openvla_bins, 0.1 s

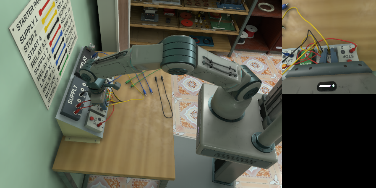R -166 55 981, 9 64 76, -6 77 -63, 10. Base. Camera 1692, 6 -64 -77

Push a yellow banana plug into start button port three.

127 128 127 128 128 128 0 128 128 128
